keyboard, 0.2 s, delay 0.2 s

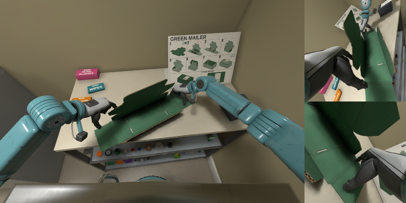R 149 608 454, 0 100 0, -73 0 69, 58, tips 14 -2 125, 15 98 126, 6 44 71. L -184 467 257, 4 100 6, -53 7 -85, 57, tips 15 2 124, 15 -96 125, 6 -44 74. Base. Head 0 54. Camera 624, 0 81 58, 100 0 0

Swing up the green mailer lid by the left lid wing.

R> x17 thumb 0 3 0 index 0 -4 0 middle 0 0 -2 L> a3 r5 w13 q8 x1
